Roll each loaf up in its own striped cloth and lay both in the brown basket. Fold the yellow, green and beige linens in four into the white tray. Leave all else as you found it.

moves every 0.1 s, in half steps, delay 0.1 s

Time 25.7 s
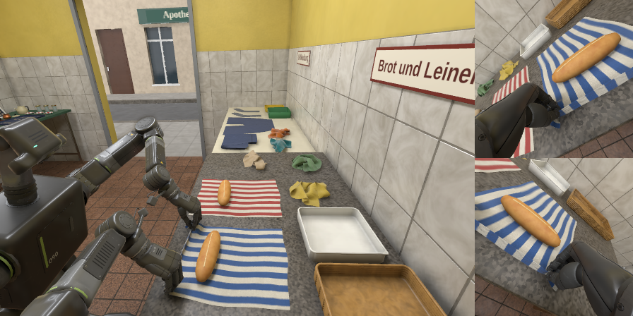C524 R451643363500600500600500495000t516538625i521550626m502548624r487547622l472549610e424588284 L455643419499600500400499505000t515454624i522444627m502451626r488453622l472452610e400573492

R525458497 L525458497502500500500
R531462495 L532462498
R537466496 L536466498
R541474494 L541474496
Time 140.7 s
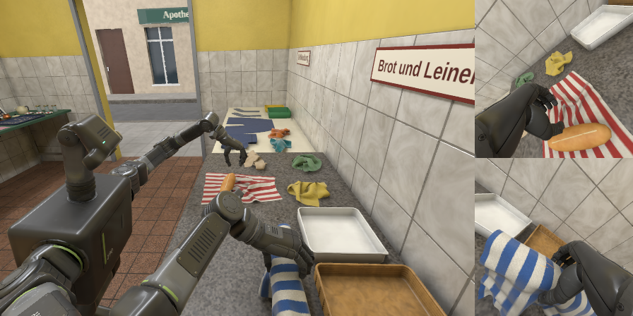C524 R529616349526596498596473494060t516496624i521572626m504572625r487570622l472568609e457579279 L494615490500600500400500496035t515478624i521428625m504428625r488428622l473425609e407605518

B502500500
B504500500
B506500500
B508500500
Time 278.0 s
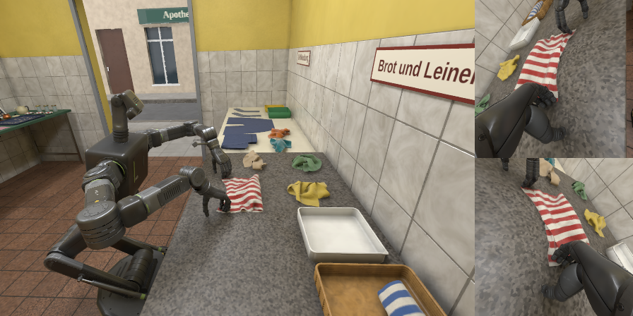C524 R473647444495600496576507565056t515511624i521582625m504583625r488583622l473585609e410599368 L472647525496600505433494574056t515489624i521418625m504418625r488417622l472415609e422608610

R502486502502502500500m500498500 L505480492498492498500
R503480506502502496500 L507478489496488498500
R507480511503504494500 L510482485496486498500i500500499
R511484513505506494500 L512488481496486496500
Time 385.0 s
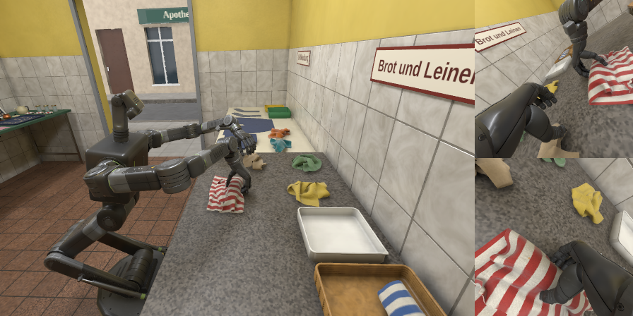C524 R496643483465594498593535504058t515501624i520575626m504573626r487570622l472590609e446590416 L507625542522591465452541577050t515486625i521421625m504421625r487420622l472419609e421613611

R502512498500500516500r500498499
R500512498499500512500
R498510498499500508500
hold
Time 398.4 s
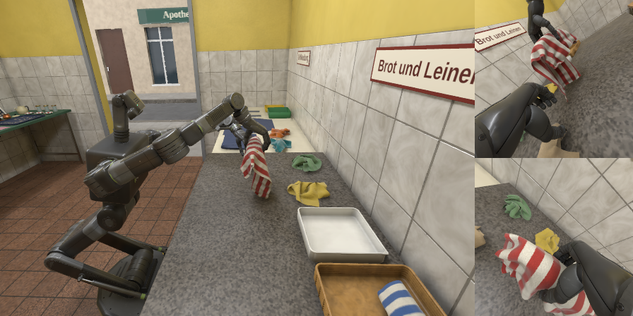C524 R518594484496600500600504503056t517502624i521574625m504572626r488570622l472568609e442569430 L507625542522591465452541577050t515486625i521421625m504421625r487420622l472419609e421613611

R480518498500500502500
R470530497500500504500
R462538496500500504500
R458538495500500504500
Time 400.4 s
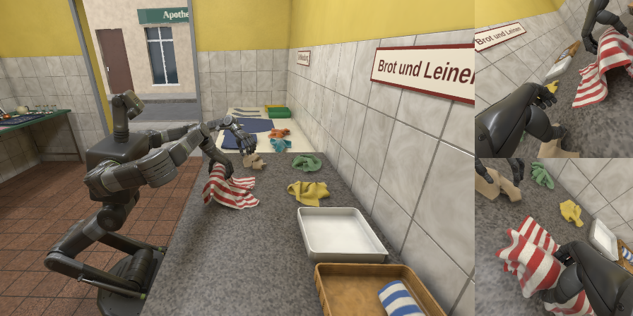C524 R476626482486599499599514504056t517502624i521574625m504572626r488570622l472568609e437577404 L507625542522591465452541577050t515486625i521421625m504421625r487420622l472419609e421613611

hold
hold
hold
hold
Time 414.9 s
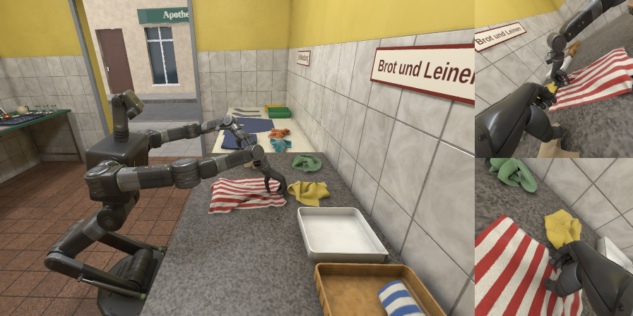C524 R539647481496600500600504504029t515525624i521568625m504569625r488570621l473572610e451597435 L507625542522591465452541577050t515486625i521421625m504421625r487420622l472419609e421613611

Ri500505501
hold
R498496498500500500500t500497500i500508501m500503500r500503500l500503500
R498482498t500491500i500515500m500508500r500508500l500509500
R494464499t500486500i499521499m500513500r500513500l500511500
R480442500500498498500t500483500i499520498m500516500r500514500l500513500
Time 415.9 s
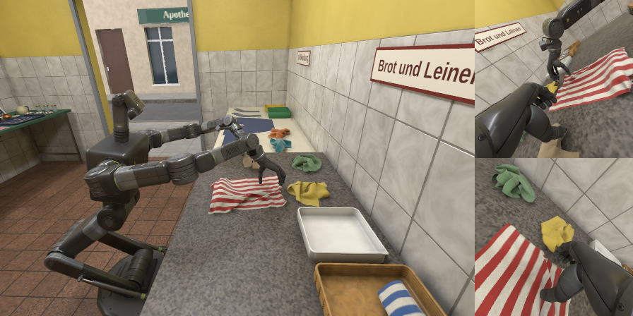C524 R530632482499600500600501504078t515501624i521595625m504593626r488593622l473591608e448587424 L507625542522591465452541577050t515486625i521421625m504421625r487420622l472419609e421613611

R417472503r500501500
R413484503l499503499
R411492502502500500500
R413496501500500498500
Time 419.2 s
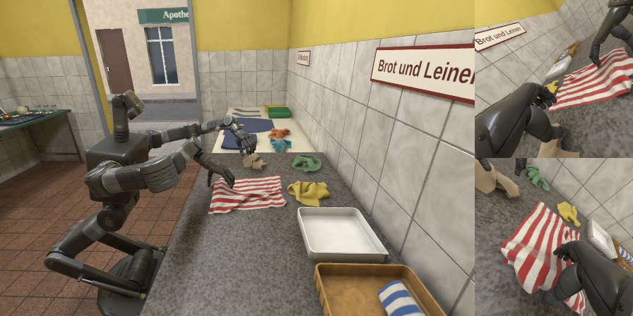C524 R476638483502600500600498500090t515494624i521600626m503599626r488600622l473598606e439581404 L507625542522591465452541577050t515486625i521421625m504421625r487420622l472419609e421613611

R498510500
R498510498
R498508498
R498508498
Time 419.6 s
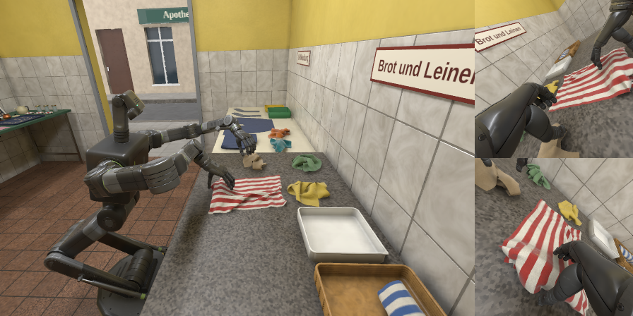C524 R476641483502600500600498500090t515494624i521600626m503599626r488600622l473598606e439583404 L507625542522591465452541577050t515486625i521421625m504421625r487420622l472419609e421613611

R498510500
R498510500
R498510498
R498510498
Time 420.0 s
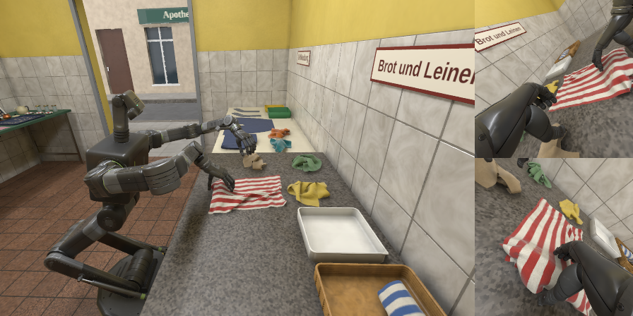C524 R476643483502600500600498500090t515494624i521600626m503599626r488600622l473598606e440584404 L507625542522591465452541577050t515486625i521421625m504421625r487420622l472419609e421613611

R496510498
R496510498
R498508498
R498504500
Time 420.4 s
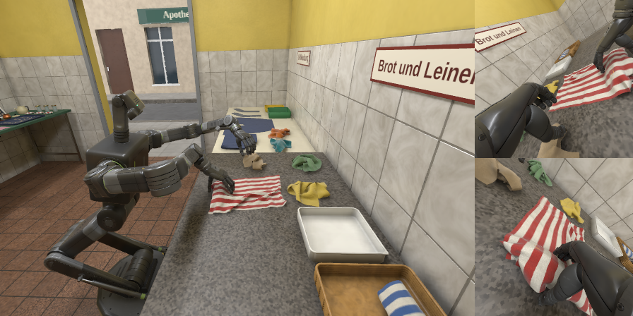C524 R476646483502600500600498500090t515494624i521600626m504599626r488600622l473598606e440585404 L507625542522591465452541577050t515486625i521421625m504421625r487420622l472419609e421613611

R498500500
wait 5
Rt500505500i500496500m500496500r500496500l500496502
Rr500495500l500495502
Rt500505500i500496500m500496500
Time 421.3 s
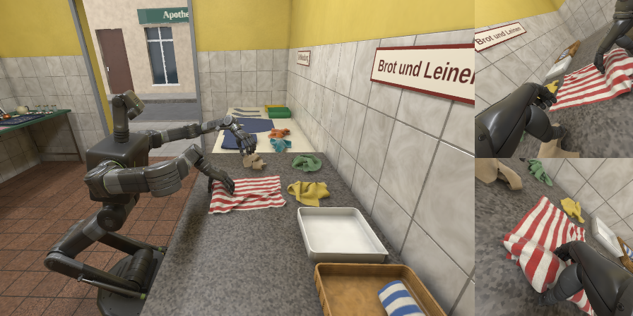C524 R476646483502600500600498500085t515497625i521597626m504597626r488597622l473596607e440585404 L507625542522591465452541577050t515486625i521421625m504421625r487420622l472419609e421613611

Rt500504500i500496500m500495500r500495500l500497501
Rt500505500i500496500r500495500l500494502
Ri500496500m500495500r500495500l500491501
Rt500504500i500496500m500495500r500495500
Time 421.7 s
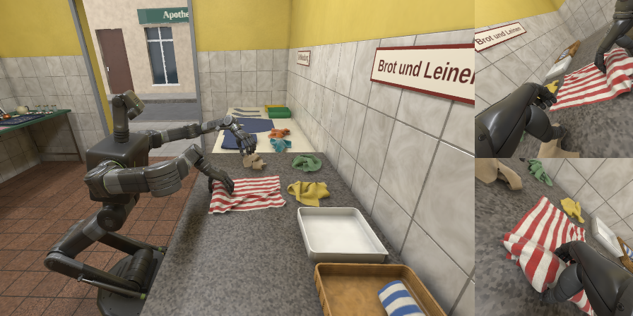C524 R476646483502600500600498500074t515503624i521592626m504592626r488591622l473589609e440585404 L507625542522591465452541577050t515486625i521421625m504421625r487420622l472419609e421613611

Rt500504500i500496500m500495500r500495500l499496500
Rt500504500i500496500m500495500r500495500l499495500
Rt500504500i500496500m500495500r500495500l500494500
Rt500504500i500496500m500495500r500495500
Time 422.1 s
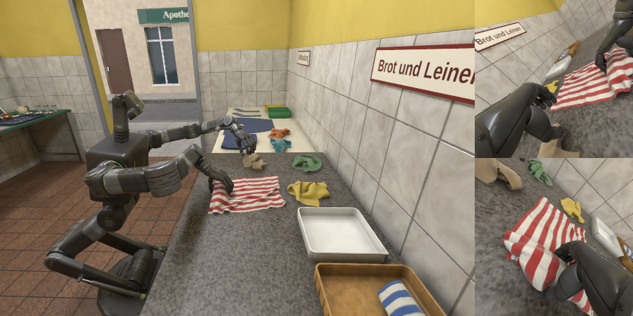C524 R476646483502600500600498500064t515507624i521587626m504586626r488585622l472581609e440585404 L507625542522591465452541577050t515486625i521421625m504421625r487420622l472419609e421613611

Rt500504500i500496500m500495500r500495500l500494500
Rt500505500i500496500m500495500r500495500l500494500
Rt499500500i500496500m500495500r500495500l500494500
Rt499500500i501496500m501494500r500495500l500494500
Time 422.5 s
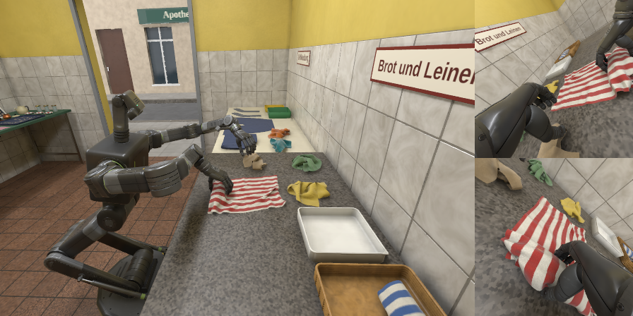C524 R476646483502600500600498500061t516507624i520584626m503582626r488580622l472576609e440585404 L507625542522591465452541578050t515486625i521421625m504421625r487420622l472419609e421613611

Ri501496500m501494500r500495500l500494500
Rt499501500i500495500m500494500r500495500l500494500
Ri500495500m500494499r500495500l501494500
Rt499502500i500495500m500493499r500494500l501494500
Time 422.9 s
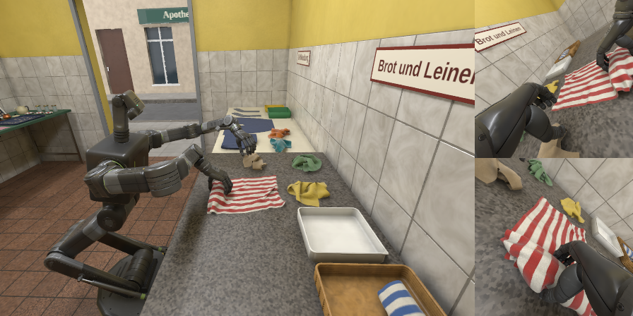C524 R476646483502600500600498500061t516502624i521579626m504577626r488575622l472571609e440585404 L507625542522591465452541577050t515486625i521421625m504421625r487420622l472419609e421613611

Ri500494499m500493499r500494500l501494500
Ri500494499r500494500l501494500
Rt498503500m500494499r500493499l501494500
Ri500495500m500493499r500493499l501494500
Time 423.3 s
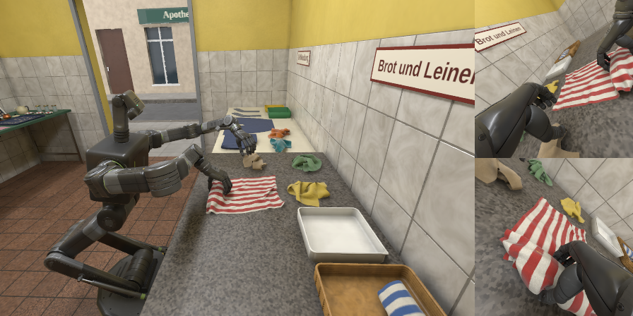C524 R476646483502600500600498500061t518499624i521576625m504573626r487570622l472567610e440585404 L507625542522591465452541577050t515486625i521421625m504421625r487420622l472419609e421613611

Rt497503500r500496499l501499499
Ri500495500m501496499r500498499
Rt496503500i500494500m501499499
hold
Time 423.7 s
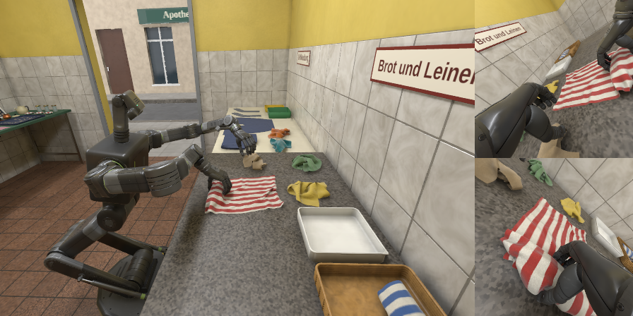C524 R476646483502600500600498500060t518498624i521574626m504572626r487569622l472566609e441585404 L507625542522591465452541577050t515486625i521421625m504421625r487420622l472419609e421613611

Rt497505500i500498499m500498499l500502500
Rt498510501i500495499m500496499
Rt498515501i500493498m500495499
Rt499517501i500491499m500494499r501497499l501500500
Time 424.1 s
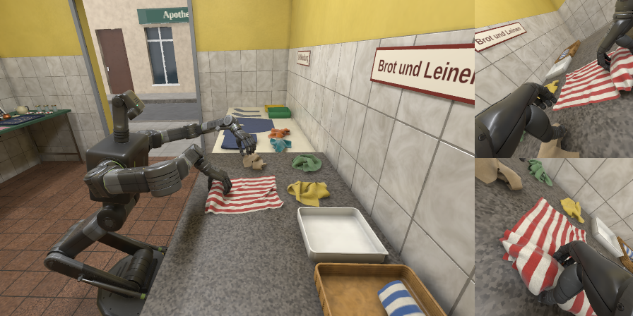C524 R476646483502600500600498500060t517498624i521574626m504572626r487570622l472568609e440585404 L507625542522591465452541577050t515486625i521421625m504421625r487420622l472419609e421613611

hold
Rt499517501
Ri500491498
Rm500494498
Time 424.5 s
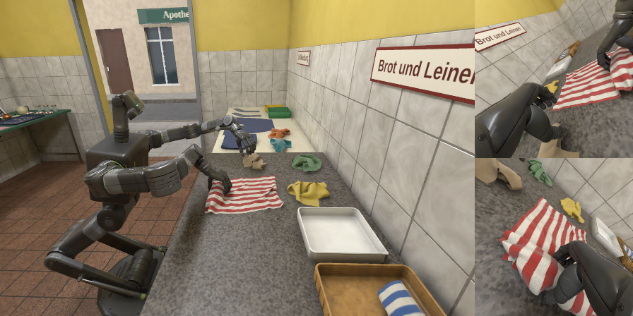C524 R476646483502600500600498500060t517498624i521574626m504572626r487570622l473568609e440585404 L507625542522591465452541577050t515486625i521421625m504421625r487420622l472419609e421613611

hold
Rr500498499
hold
hold
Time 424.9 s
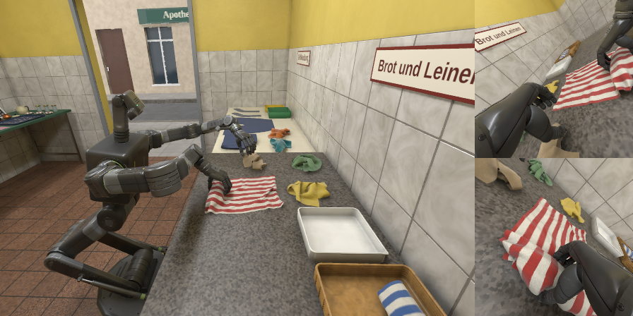C524 R476646483502600500600498500059t517498624i521574626m504572626r487570622l473568609e440585404 L507625542522591465452541577050t515486625i521421625m504421625r487420622l472419609e421613611

hold
hold
hold
R498484498500500498500
R498466498
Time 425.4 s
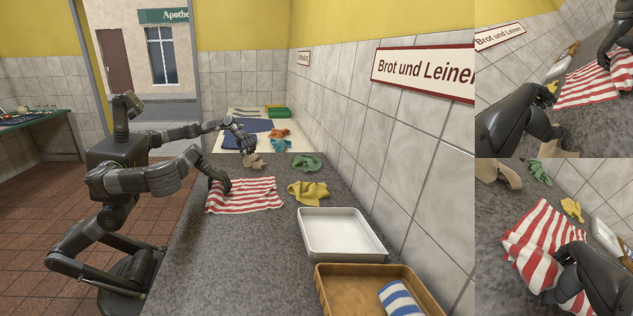C524 R476645483502600500600498500059t517498624i521574626m504572626r487570621l473568609e440585404 L507625542522591465452541577050t515486625i521421625m504421625r487420622l472419609e421613611

R498448498500500496500
R496438498499500494500
R496434498499500490500
R494434497500500486500e485466494
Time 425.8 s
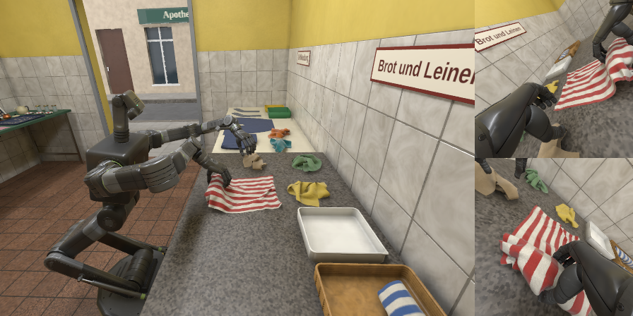C524 R476633483507600500600493500059t517498624i521574626m504572626r487570621l473568609e438579404 L507625542522591465452541577050t515486625i521421625m504421625r487420622l472419609e421613611

R494434495500498486500e483468492
R494432495500498486500t499517501r500498500e481466492
R493436493500500486500
R490434495500500484500
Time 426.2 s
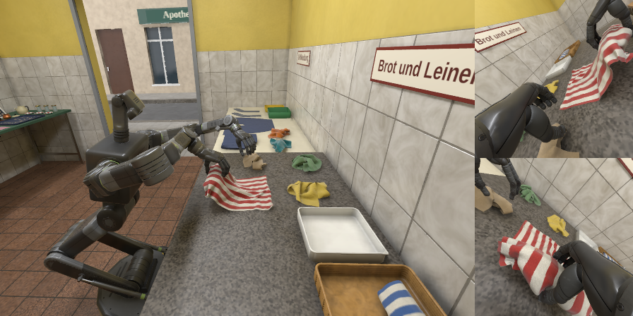C524 R475620482517598500598483501059t517499624i521574626m504572626r487570622l473568609e434572402 L507625542522591465452541577050t515486625i521421625m504421625r487420622l472419609e421613611

R490434495502498484500
R490434497502498484500
R490434497500498484500
R488436499500500486500
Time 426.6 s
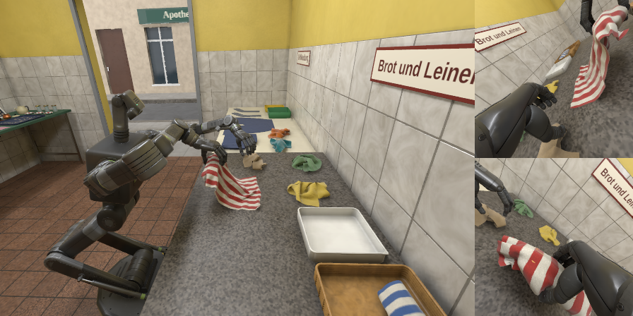C524 R474606481529596501596471502059t516499624i521574626m504572626r487570622l473568609e430567401 L507625542522591465452541577050t515486625i521421625m504421625r487420622l472419609e421613611

R484436498500500486500
R482436498500498484500
R480438498500498484500
R478438498502498486500
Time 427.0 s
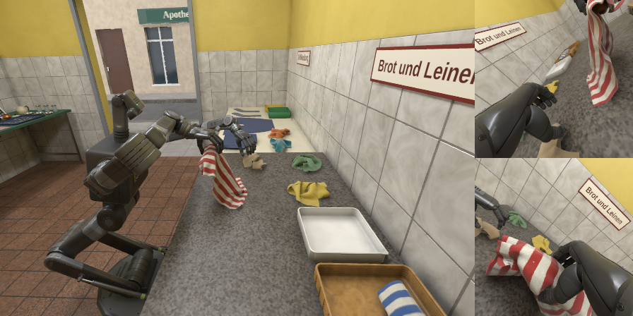C524 R471593481540592501592460503059t516499624i521574626m504572626r487570622l473568609e426562400 L507625542522591465452541577050t515486625i521421625m504421625r487420622l472419609e421613611

R478438498502498486500e476474497
R480438498500500486500e476472499
R478442498500500486500e478476500
R480450498501500488500
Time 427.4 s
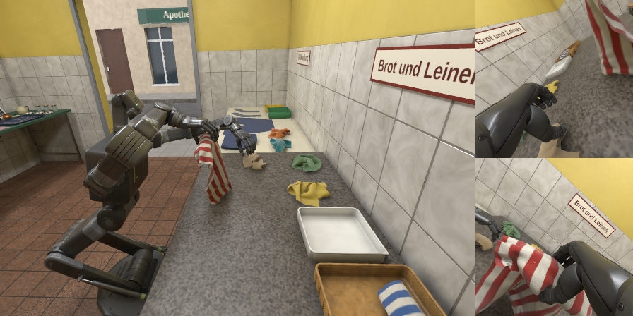C524 R468580481549587502587451503059t516499624i521574626m504572626r487570622l473568609e421556400 L507625542522591465452541577050t515486625i521421625m504421625r487420622l472419609e421613611

R484460498501500492500
R488470497501500494500
R492484499
hold
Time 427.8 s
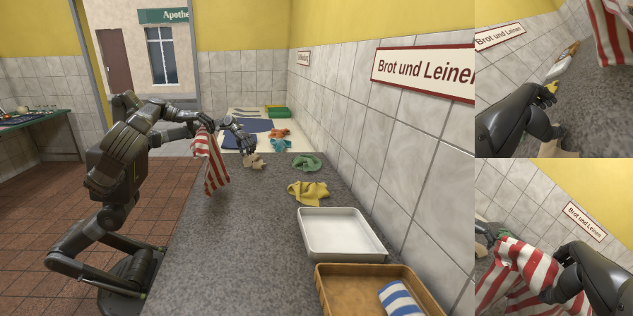C524 R466574481553585502585447503059t516499624i521574626m504572626r487570622l473568609e419554400 L507625542522591465452541577050t515486625i521421625m504421625r487420622l472419609e421613611

hold
hold
hold
hold
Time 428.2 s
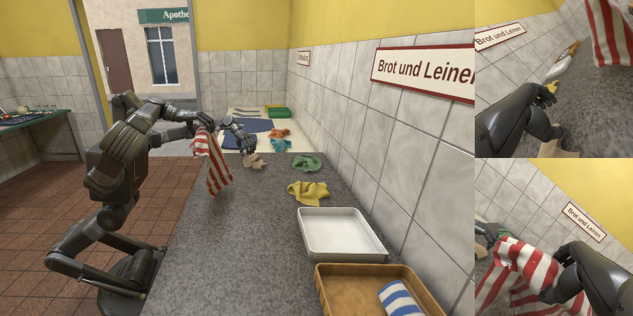C524 R466574481553585502585447503059t516499624i521574626m504572626r487570622l473568609e419554400 L507625542522591465452541578050t515486625i521421625m504421625r487420622l472419609e421613611

hold
hold
hold
hold
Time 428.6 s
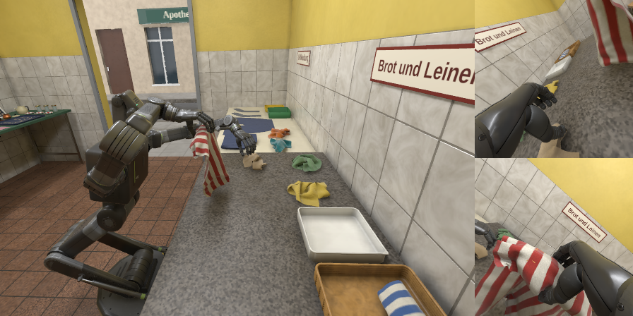C524 R466574481553585502585447503059t516499624i521574626m504572626r487570622l473568609e419554400 L507625542522591465452541578050t515486625i521421625m504421625r487420622l472419609e421613611

hold
hold
hold
hold
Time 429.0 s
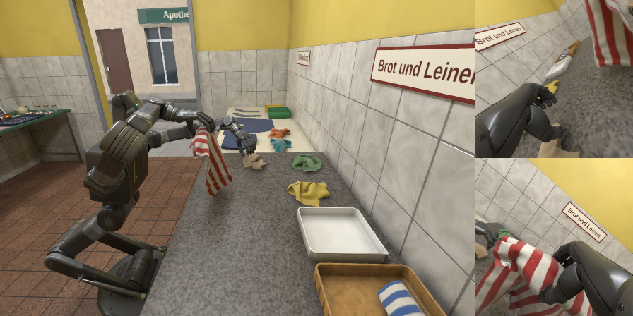C524 R466574481553585502585447503059t516499624i521574626m504572626r487570622l473568609e419554400 L507625542522591465452541577050t515486625i521421625m504421625r487420622l472419609e421613611

hold
hold
hold
hold
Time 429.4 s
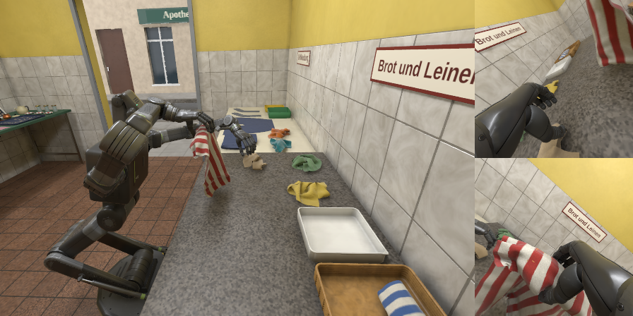C524 R466574481553585502585447503059t516499624i521574626m504572626r487570622l473568609e419554400 L507625542522591465452541577050t515486625i521421625m504421625r487420622l472419609e421613611

hold
hold
hold
hold
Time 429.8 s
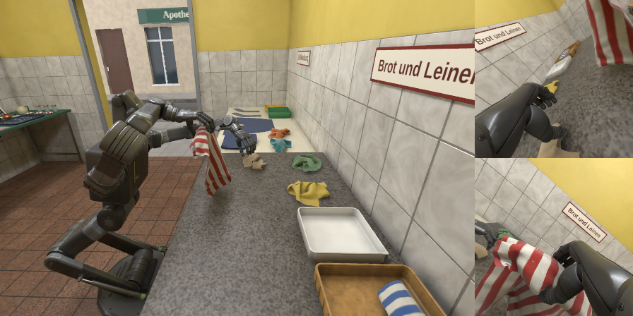C524 R466574481553585502585447503059t516499624i521574626m504572626r487570622l473568609e419554400 L507625542522591465452541577050t515486625i521421625m504421625r487420622l472419609e421613611

hold
hold
hold
hold
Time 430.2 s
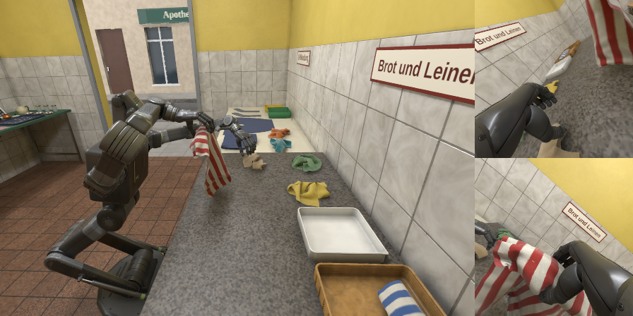C524 R466574481553585502585447503059t516499624i521574626m504572626r487571622l473568609e419554400 L507625542522591465452541577050t515486625i521421625m504421625r487420622l472419609e421613611

hold
hold
R498510498500500502500
R500524496499500506500
R506538497499500510500
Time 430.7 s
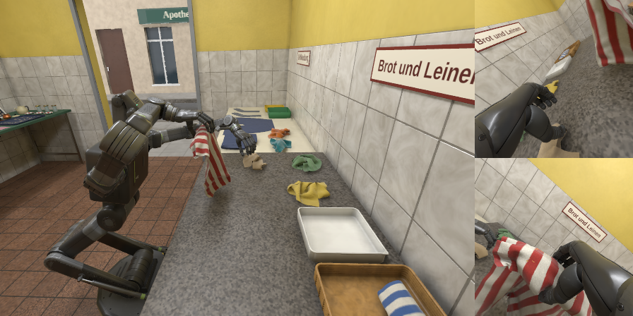C524 R466576481552586502586448503059t516499624i521574626m504572626r487571622l473568609e420555400 L507625542522591465452541577050t515486625i521421625m504421625r487420622l472419609e421613611

R514546500498500514500
R524548501500500516500
R532542500500500516500
R536538498500500516500
